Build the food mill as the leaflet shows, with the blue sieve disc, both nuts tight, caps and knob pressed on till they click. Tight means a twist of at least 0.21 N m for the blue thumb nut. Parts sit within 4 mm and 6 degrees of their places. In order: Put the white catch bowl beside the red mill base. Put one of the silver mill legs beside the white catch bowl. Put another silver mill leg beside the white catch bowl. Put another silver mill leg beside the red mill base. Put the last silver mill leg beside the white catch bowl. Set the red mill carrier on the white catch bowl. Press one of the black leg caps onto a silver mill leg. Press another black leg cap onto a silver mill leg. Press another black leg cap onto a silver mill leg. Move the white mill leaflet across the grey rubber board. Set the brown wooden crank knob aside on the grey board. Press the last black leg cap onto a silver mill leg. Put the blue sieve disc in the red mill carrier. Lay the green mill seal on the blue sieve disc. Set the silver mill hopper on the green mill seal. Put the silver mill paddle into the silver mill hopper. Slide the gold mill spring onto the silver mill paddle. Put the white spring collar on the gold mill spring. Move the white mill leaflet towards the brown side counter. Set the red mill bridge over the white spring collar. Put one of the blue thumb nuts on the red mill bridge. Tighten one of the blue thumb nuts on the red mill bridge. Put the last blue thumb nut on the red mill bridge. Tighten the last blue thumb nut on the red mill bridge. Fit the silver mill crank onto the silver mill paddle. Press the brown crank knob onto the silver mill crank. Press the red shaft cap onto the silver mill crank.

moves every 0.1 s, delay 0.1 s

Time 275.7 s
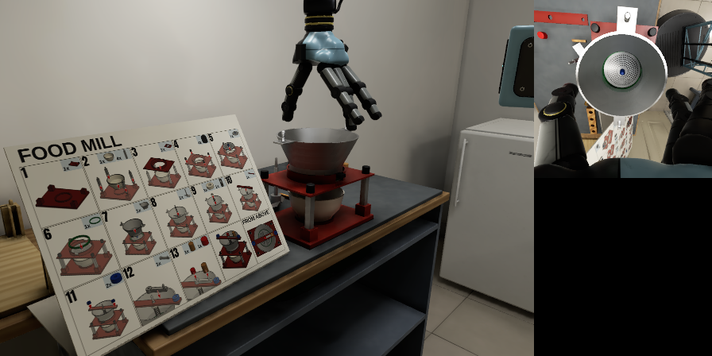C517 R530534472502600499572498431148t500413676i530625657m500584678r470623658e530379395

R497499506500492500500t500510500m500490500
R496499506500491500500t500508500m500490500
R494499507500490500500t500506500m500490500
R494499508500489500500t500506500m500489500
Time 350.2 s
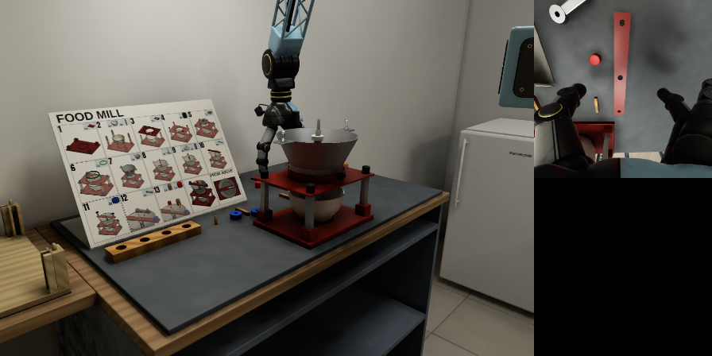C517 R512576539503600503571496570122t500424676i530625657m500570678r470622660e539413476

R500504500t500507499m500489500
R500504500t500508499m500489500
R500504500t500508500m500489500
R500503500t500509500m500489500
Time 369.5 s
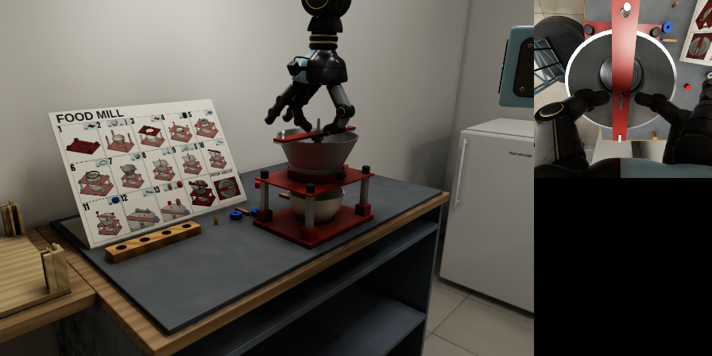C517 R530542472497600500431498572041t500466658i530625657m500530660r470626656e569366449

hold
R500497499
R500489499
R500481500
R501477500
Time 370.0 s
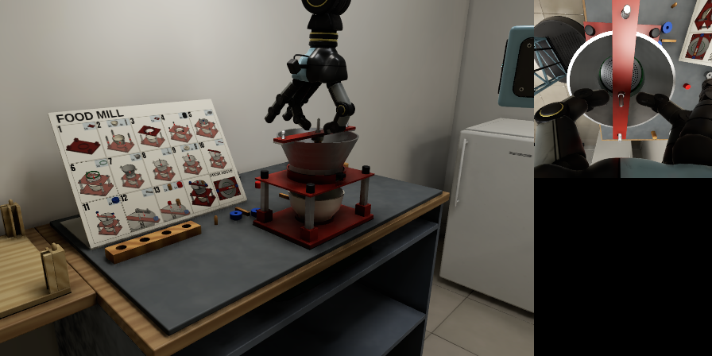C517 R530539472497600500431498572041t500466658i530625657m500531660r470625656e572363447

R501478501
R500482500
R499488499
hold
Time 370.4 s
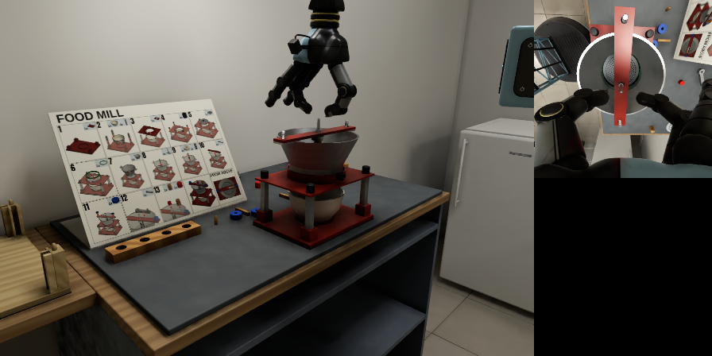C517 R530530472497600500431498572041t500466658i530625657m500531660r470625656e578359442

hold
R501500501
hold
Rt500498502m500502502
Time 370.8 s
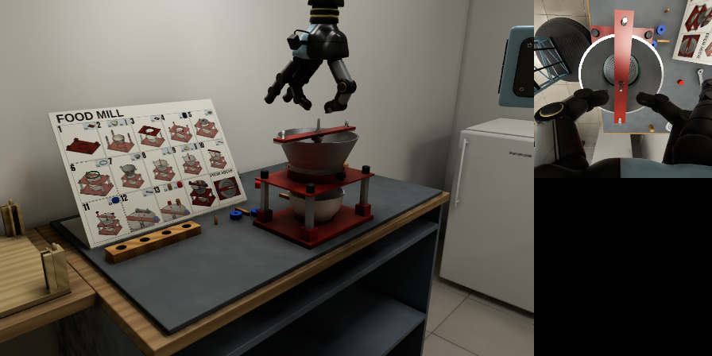C517 R530530472497600500431498572041t500466658i530625657m500531660r470625656e578359442

Rt500488512m500513511
Rt500467520m500534518
Rt500453517m500550515
Rt500455507m500544506
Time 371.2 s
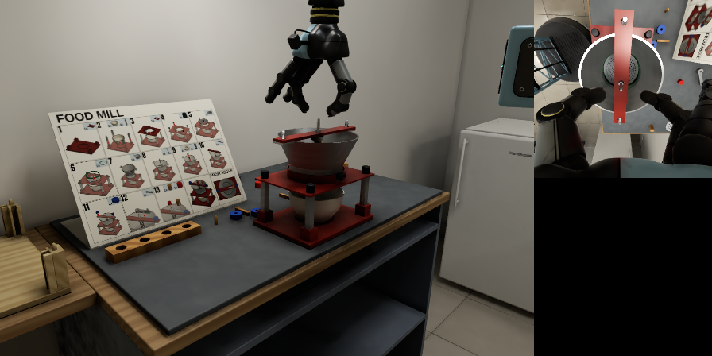C517 R530530472497600500431498572068t500455669i530625657m500546672r470625656e578359442

hold
Rt500484497m500510499
hold
hold
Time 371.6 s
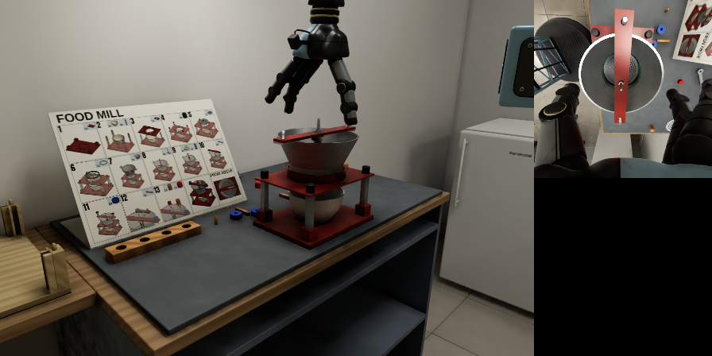C517 R530530472497600500431498572152t500409676i530625657m500590678r470625656e578359442

R497496501501503500500t500503500m500496500
R494492501501506499500t500507500m500492500
R492490501501507499500t500509500m500490500
R491491502501508499500t500510500m500490500
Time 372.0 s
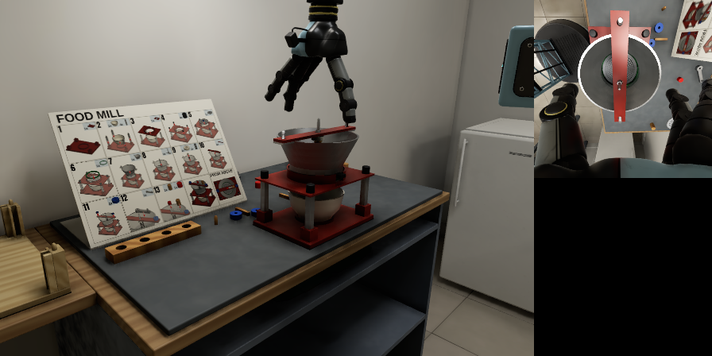C517 R529528472498600501434498575152t500411676i530625657m500586678r470625656e578358440

R488494503501511498500t500510500m500490500
R485498504501514498500t500508500m500489500
R483500504501516498500t500507499m500490499
R484501504501516498500t500506499m500489499
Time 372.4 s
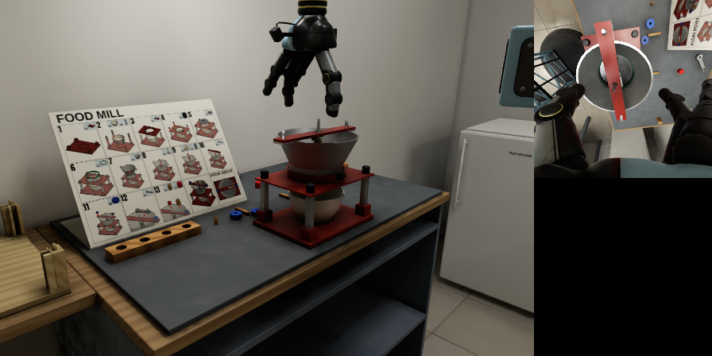C517 R523525473501600502450498587124t500424677i530625657m500571678r470625656e572359436

R484502504501516497500t500506500m500489500
R484503504501516497500t500507500m500489500
R483504504501516498500t500508500m500489500
R484505505501516498500t500509500m500489500
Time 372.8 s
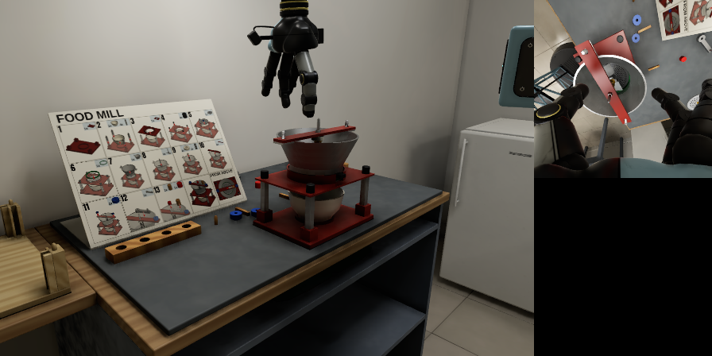C517 R517526475505600503470499596107t500429676i530625657m500560678r470625656e565361434

R484505505500516497500t500509500m500489500
R483506504500516497500t500509499m500488500
R483508504500516498500t500509500m500488500
R484510504500516498500t500510500m500488500
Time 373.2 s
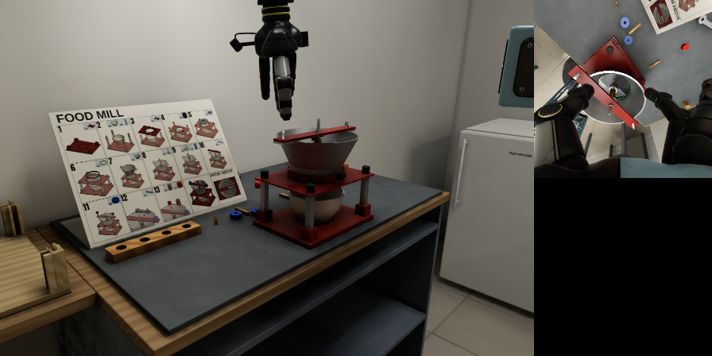C517 R509529477510599501498499600081t500440676i530625657m500545678r470625656e554367434

R484512505500516498500t500510500m500490500
R484514505500516498500t500510500m500495500
R485517504500515498500t500510500m500496500
R487520504499513498500t500511500m500498500
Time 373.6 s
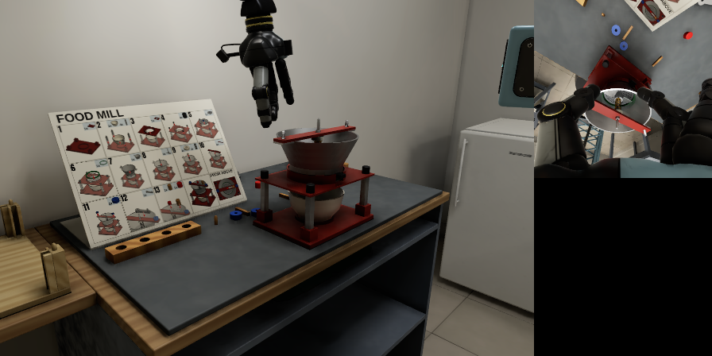C517 R502535479514599498523499597060t500451676i530625657m500534678r470625656e544375435

R488523504499512499500t500512500
R489525503500511499500t500502500m500497500e483521511
R492526502500508499500t500506498i500496504m500488497r500497503e484520511
R494527501500505500500t500502500i500500501m500501500r500499500
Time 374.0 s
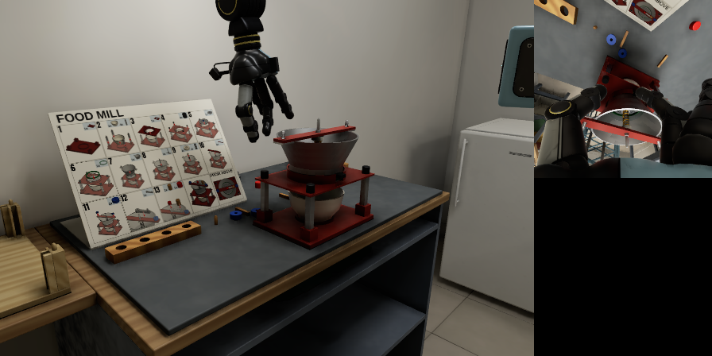C517 R497545480516599494539499592048t500460676i530625657m500531678r470625657e536384440

R496528501500504500500t500502500m500501500
R498528501t500503501i500501499m500506502
R499527501i500501499m500503501r500502499
R500527500t500503500i500502498
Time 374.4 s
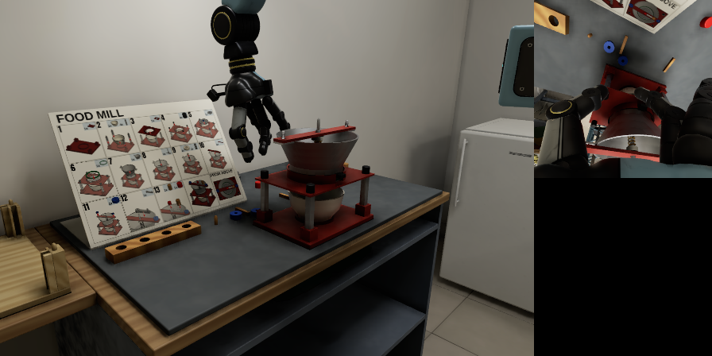C517 R496555480516598493544499590045t500462676i530623658m500530678r470624657e531391443

R500527500500501501500
R500527500
R501526500
R501524500
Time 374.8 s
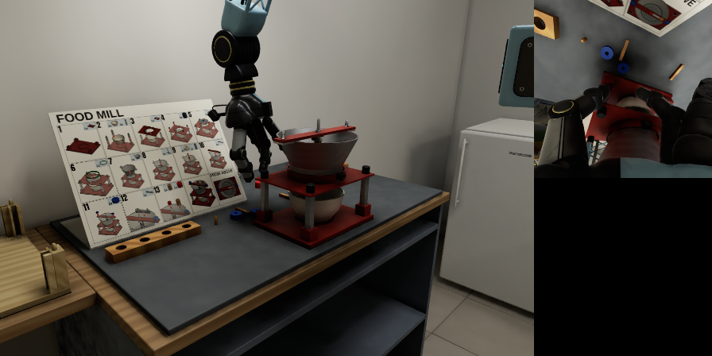C517 R495567480516598493545499589044t500465676i530623659m500532678r470625657e526399446

R500522500
R500521500
R500518500
R500514500
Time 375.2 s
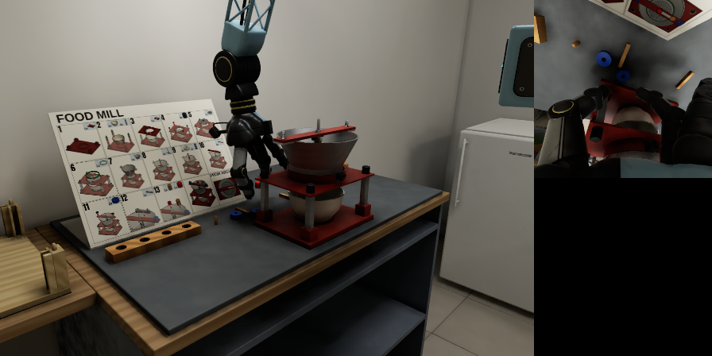C517 R495579480516598493545499590044t500465676i530623659m500532678r470625657e522408449

R501511500
R501510500
R500507500
hold
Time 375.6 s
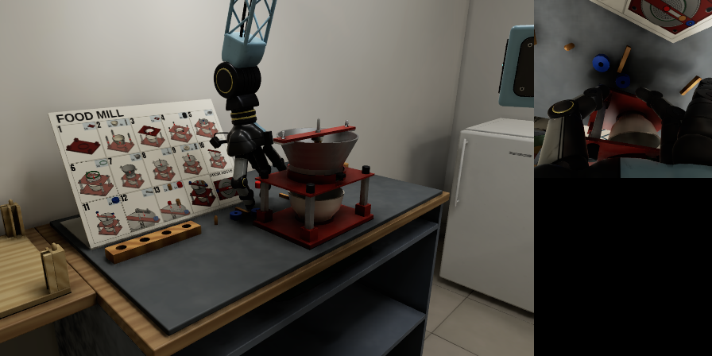C517 R496583480516599493545499590044t500465676i530623659m500532678r470625657e521411450

hold
hold
hold
R500508500
R500516499
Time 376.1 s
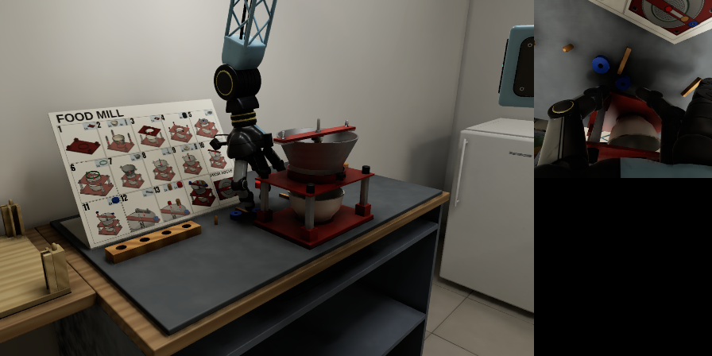C517 R495584480515599493545499590044t500465676i530623659m500532678r470625657e520412451

R500518499
R499514500
R500508500
hold
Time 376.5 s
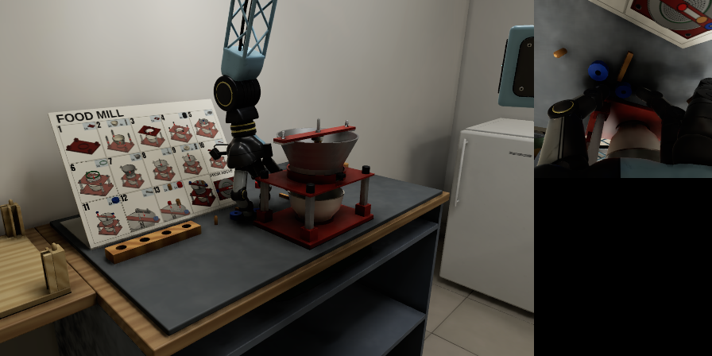C517 R495591480516599493545500590043t500465676i530623659m500532678r470625657e518417452

hold
R500500500t500501500i500502498m500498500
R500499501t500504500m500495500
hold
Rt500504500m500495500
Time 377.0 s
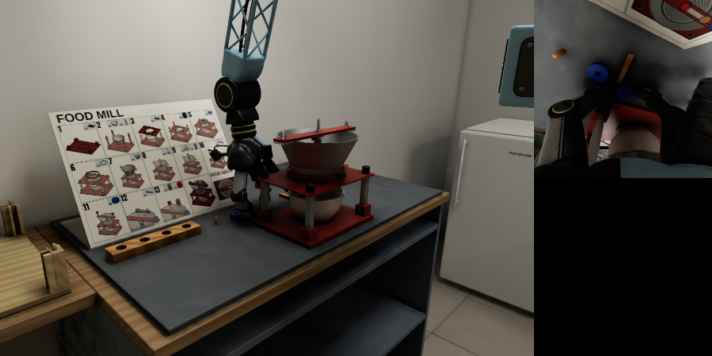C517 R495591480515599493545500590041t500466676i530622659m500530678r470625657e518417452

Rt500504500m500495500
Rt500504500m500495500
Rt500504500m500495500
Rt500504500m500495500
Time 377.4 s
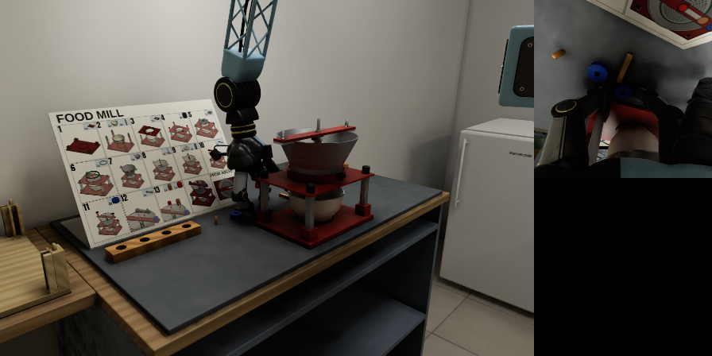C517 R495590480515599493545499589029t500471676i530622660m500524678r470625657e518417452

Rt500499500m500499499
Rt500504499i500502498m500492497r500499501
Rt500509497i500498502m500484494r500495505
Rt500514495i500494505m500480492r500492507
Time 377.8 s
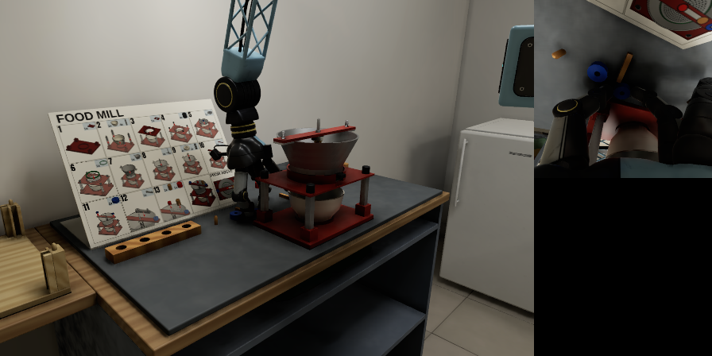C517 R495590480515599493545499589027t500472676i530622660m500522678r470625657e518417452

Ri500492506r500492507
Ri500492506r500492506
Rt500513496i500494504m500481493r500491507
Ri500498501r500493505
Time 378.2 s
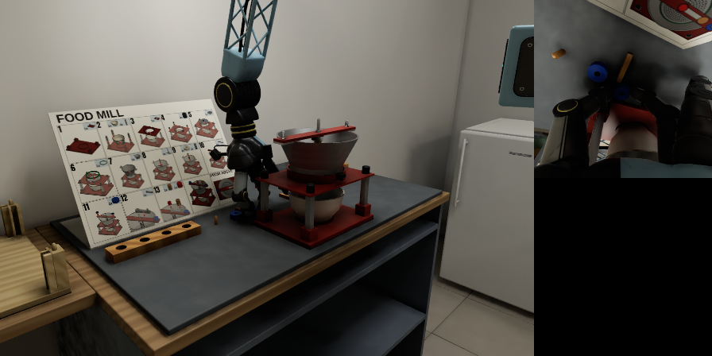C517 R495590480515599493545499589024t500473675i530610669m500521677r470614666e518417452

Rr500493505
hold
Ri500504498
R500499500r500500499
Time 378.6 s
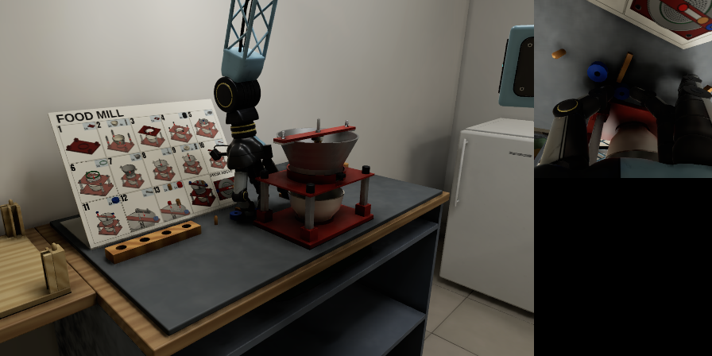C517 R495590480515599493545499589024t500474675i530604673m500521677r470607671e518417452

R500496500
R500491500r500501499
R500483500i500499500r500494503
R500475500r500492504
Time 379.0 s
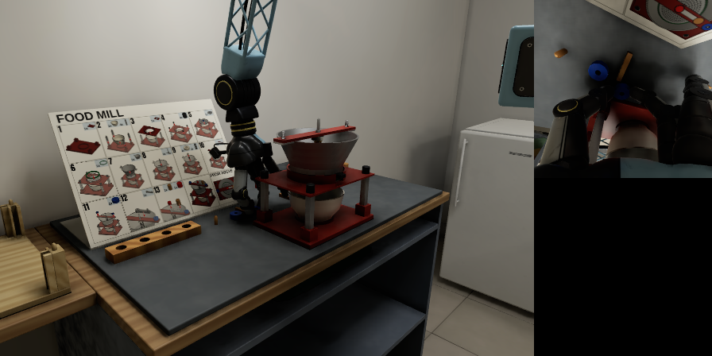C517 R495588480515599493545499589024t500474675i530608670m500521677r470607670e519413451

R500463500i500497501r500493504e513471492
R500454500i500495503r500494503e517465489
R500448500i500494503r500495502e519462486
R500447500i500494503r500497501e520463485
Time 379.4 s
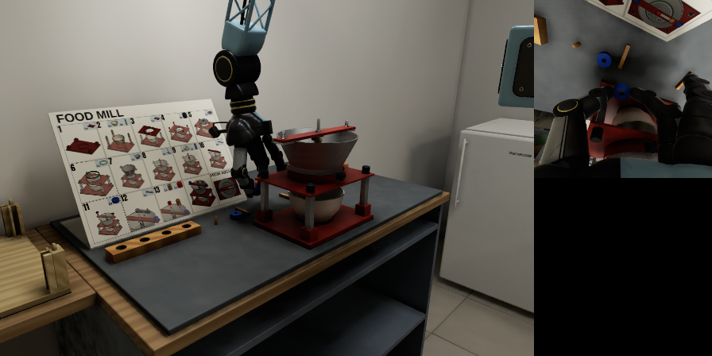C517 R495571480515599493545499589024t500474675i530603673m500521677r470598675e526399446

R500446500r500497501e521464485
R501446501500499499500i500496502e522466484
R504446501499497499500
R509448501499493499500
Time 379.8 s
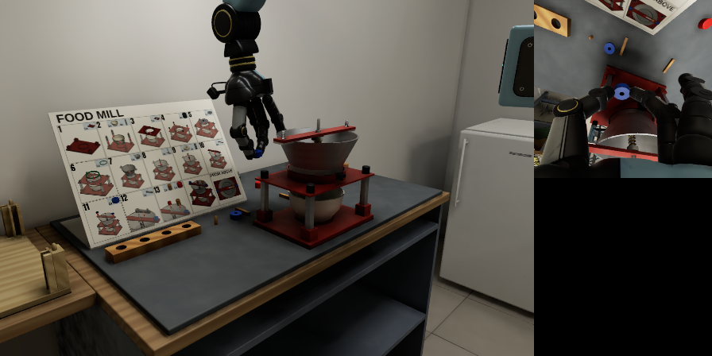C517 R495550480515599494544499590024t500474675i530598675m500521677r470595676e534387441

R519453504500484499500
R530460506500475499500
R541472508499466499500
R549483510499460499500
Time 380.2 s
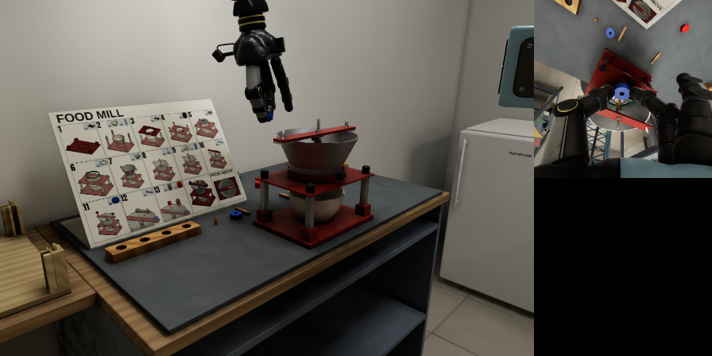C517 R503530482516599497522499597024t500474675i530596676m500521677r470594676e548372436

R552492511500458499500
R552496510500458499500
R553497509500458499500
R552498509500458499500
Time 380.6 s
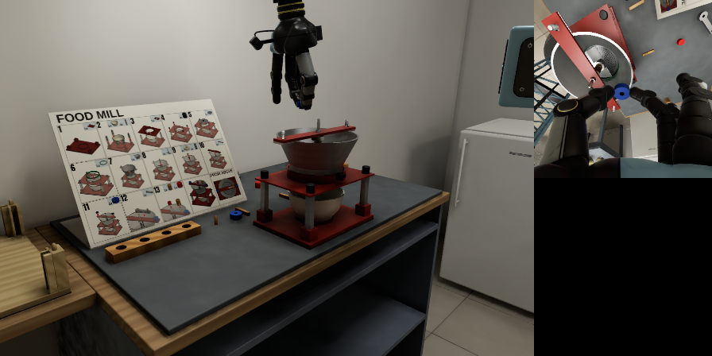C517 R525525487515599507461499592024t500474675i530596676m500521677r470594676e564363437

R549500509500461499500
R542503508500466499500
R529508506500477499500
R516511503500488499500
